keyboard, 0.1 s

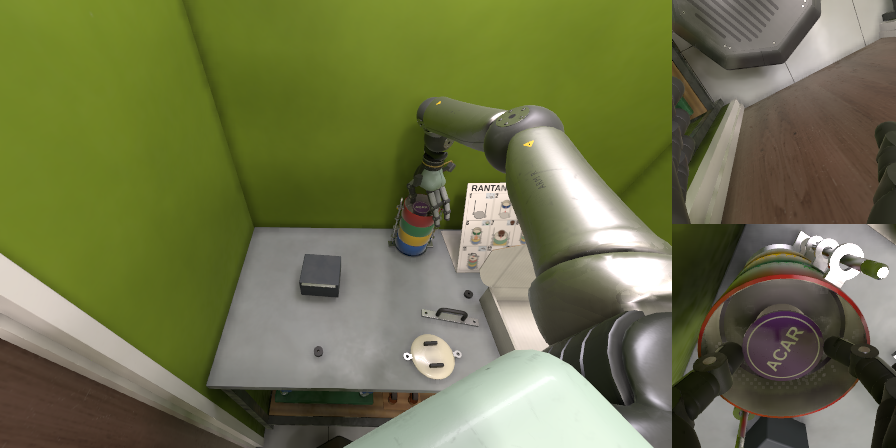R 274 587 650, 2 100 -3, 55 -4 -83, 56, tips 0 -38 145, 23 82 143, 0 35 146, -23 85 142. L -225 787 -61, 9 98 -20, -52 -12 -85, 126, tips 0 76 145, 23 -74 147, 0 -74 147, -23 -74 147. Base. Head -24 46. Camera 1602, 0 72 70, 100 0 0

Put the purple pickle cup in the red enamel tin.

R> r6 z10
